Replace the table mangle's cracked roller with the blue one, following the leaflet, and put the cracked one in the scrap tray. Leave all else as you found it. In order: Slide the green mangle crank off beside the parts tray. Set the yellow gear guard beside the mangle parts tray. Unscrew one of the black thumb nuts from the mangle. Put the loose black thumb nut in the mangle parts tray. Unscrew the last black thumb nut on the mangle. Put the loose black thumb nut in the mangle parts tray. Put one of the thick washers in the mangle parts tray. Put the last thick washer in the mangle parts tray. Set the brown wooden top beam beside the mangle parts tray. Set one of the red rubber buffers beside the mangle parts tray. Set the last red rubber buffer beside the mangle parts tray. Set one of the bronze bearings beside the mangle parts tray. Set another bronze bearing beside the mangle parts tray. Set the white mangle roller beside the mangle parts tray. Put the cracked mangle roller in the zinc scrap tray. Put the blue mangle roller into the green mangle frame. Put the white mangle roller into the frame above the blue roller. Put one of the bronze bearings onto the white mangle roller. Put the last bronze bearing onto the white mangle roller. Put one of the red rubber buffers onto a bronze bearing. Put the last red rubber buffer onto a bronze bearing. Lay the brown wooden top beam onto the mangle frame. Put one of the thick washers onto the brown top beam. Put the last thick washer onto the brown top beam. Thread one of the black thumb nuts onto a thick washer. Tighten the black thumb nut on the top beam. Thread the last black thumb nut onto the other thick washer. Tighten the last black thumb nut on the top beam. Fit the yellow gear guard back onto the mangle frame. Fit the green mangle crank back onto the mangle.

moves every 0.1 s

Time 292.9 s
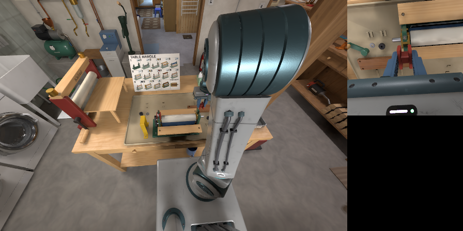C554 R540628360500600499400500492024e524520289

hold
R500502500
R500505500
R500508500
R500510500
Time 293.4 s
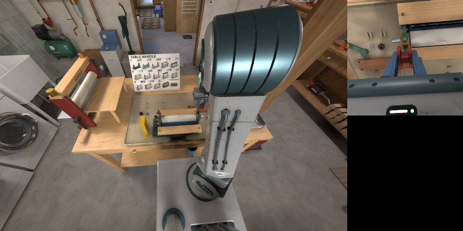C554 R540630360500600499400500492024e522520291

R500515500
R500520500
R500523500
R500524500
R500522500
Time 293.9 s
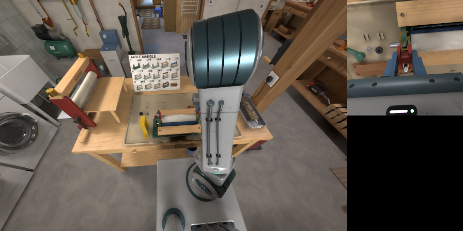C554 R540641360500600499400500492024e518523298

R500519500
R500514500501500500500
R501510500
R500505500
hold
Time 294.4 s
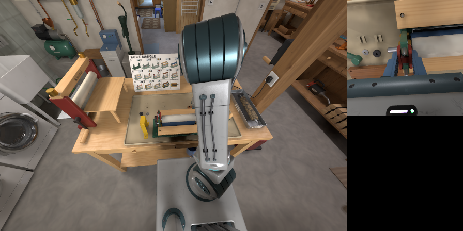C554 R540647360500600500400500492024e516525303

hold
hold
hold
hold
R500502500
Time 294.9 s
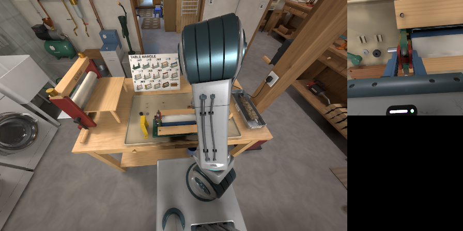C554 R540647360500600500400500492024e516525303

hold
hold
hold
R500503500500500500514
R500503500500500500513
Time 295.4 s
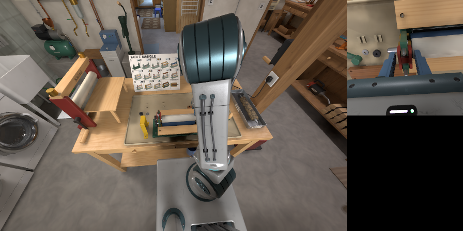C554 R540648360500600500400500492038e516525303

R500502501
hold
R500498500
R502487501500495500500
R504474503500488500500
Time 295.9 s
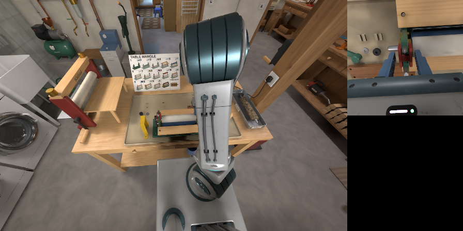C554 R540644360500600500401500487037e517525302

R511463509500478500500
R519460516500469500540
R528465525500465500500e511500503
R534475530500465500500
R538488534500465499500
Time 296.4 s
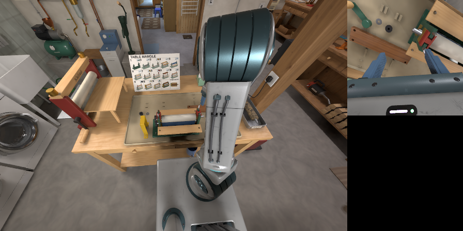C554 R553628371500600500423500436077e524523300

R541500537500464499500
R542510537500463500500
R541517537501463500500
R539521535501463500500
R538522534501464499500
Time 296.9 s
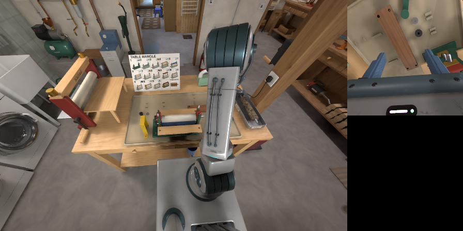C554 R574635390500600499479499402077e532533322

R532519529501470499500
R524514521501477500500
R512508511501487500500
R504503504
hold
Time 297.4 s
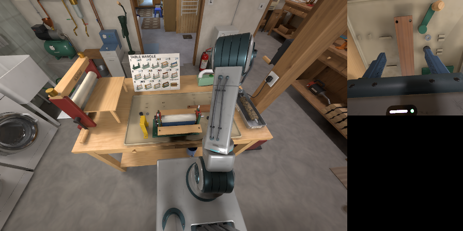C554 R582640398500600500507500400077e540540332

hold
hold
hold
R499499500
R499498500
Re496501501
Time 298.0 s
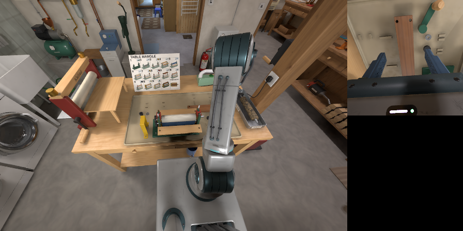C554 R582639398500600500507500400077e540540331

hold
hold
hold
R495510500
R488521499
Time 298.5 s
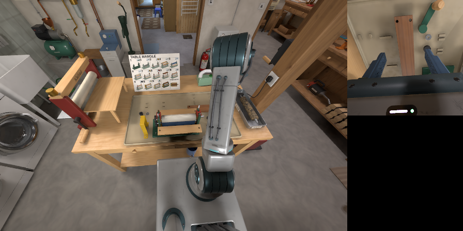C554 R581640398500600500506500400077e539540332

R480533499
R476539499
R473543499
R473543499500499500500
R476542498e490516515
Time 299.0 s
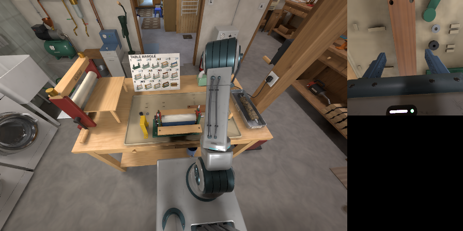C554 R570658397500600500507500400077e535546338

R481540499e491517516
R488537499
R495533500
R500525500
R500516500
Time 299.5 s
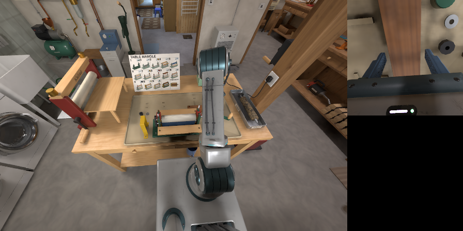C554 R563679397500600500507500400077e534555345

R500507500
hold
R501500500
R500500500500500500460
R500500500500500500460
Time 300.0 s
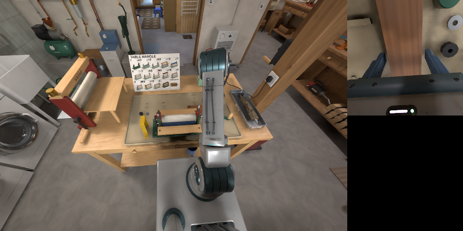C554 R564681397500600500507500400077e534556346

R500500500500500500460
R500500500500500500490
R500499500500500500490
R500493500500500500490
R500485500
R500475499
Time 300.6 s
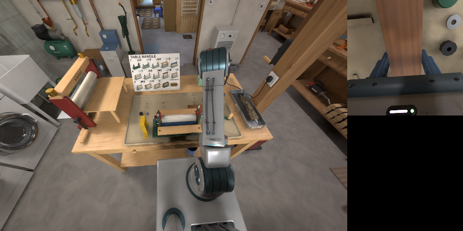C554 R564678397500600500507500400059e534554345

R500468499
R500469500e493485487
R500476500
R500488500
R500495500
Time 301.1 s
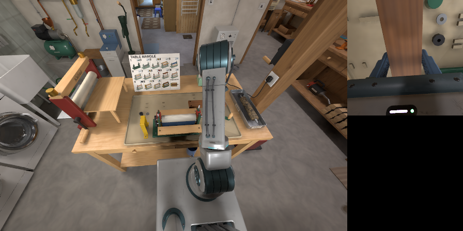C554 R564666397500600500507500400059e532547339

hold
hold
R499486499
R497472498
R491458493
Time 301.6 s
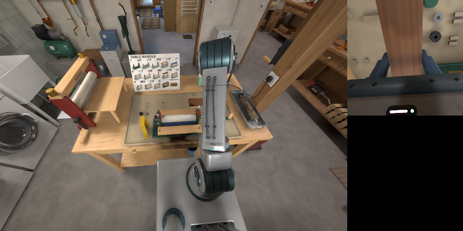C554 R563658396500600500507500400059e531545336

R485453488
R477453484
R472457480e485474462
R466462476
R463466473
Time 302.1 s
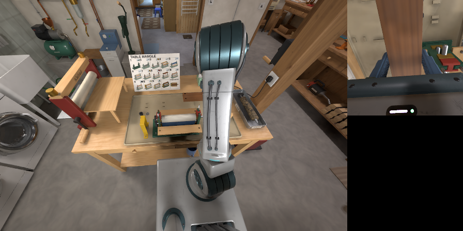C554 R549636386500600500507500400059e525531318

R461471471
R459477470
R456482469
R455486469
R455491468
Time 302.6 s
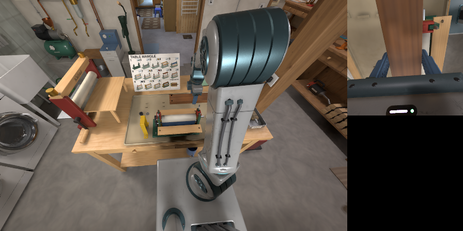C554 R527626371500600500507500400059e524521297

R455495468
R458500470
R464504474
R476508483
R487509491
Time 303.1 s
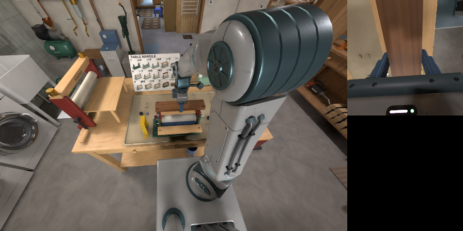C554 R509628358501600500507500400059e526519287

R495506497
hold
hold
hold
R501502500
R501505500
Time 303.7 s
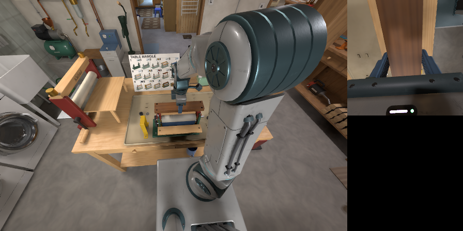C554 R509629357500600500507500400059e525519287

R501508500
R501509501
hold
R500502500
R500499500
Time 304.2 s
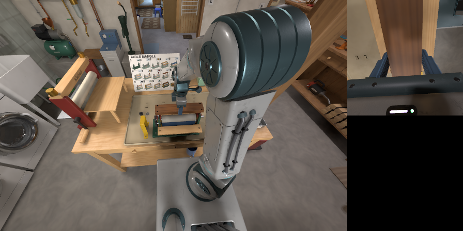C554 R509633358500600500508500400059e523520289

hold
R500500500
R500506500
R500512500
R500515500
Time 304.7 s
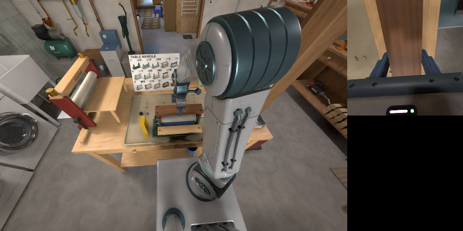C554 R509636357500600500508500400059e522520291

R500515500e489504510
R500512500
R500509500500500500500
R500505500
hold
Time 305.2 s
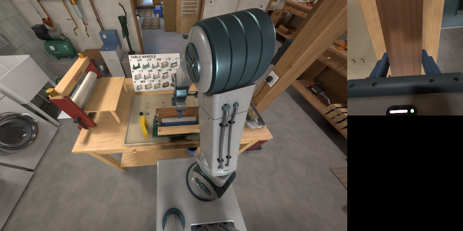C554 R509642358500600500508500400059e519522294

hold
R500501500500500500514
R500501500500500500513
hold
hold
R501494500
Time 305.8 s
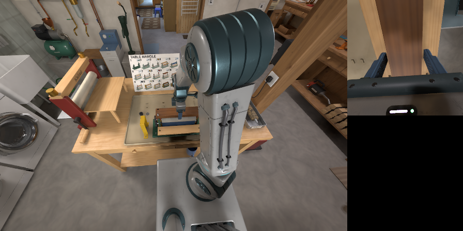C554 R509642357500600500508500400072e519522295

R501482500
R498477501
R495480502
R485487508
R472491514
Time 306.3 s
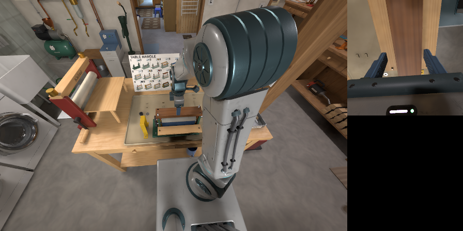C554 R505633360500600500507500400072e521520291

R460494520499500500465
R453494523
R451496525
R450500525
R451508524e467519521
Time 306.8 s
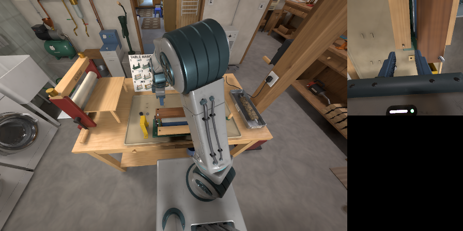C554 R480631372500600499507499400037e508526300

R454517523e465522522
R459527521
R464536519
R469543517
R473546514
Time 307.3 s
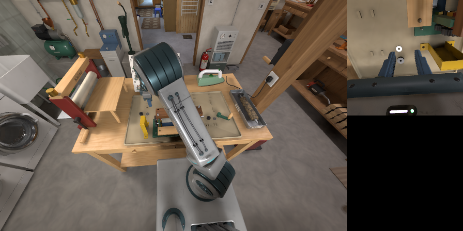C554 R462646381501600499508499400037e491540313

R476548513
R479549512
R483545510
R488536507e485525512
R494523503
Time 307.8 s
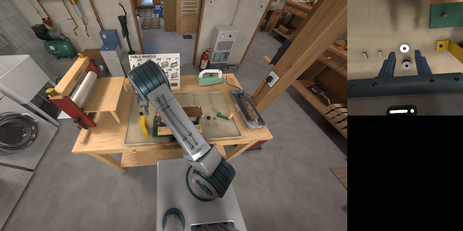C554 R451670386501600499507499400037e481556324

R498510501
hold
hold
R500500500501500500500
hold
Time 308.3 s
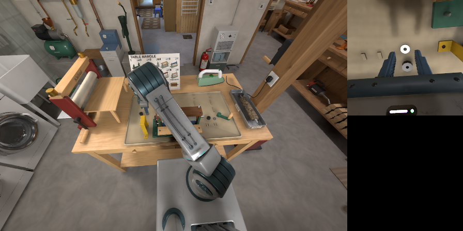C554 R451672387500600500507500400037e480557324

hold
R499508500
R498517500
R496522500
R496521500
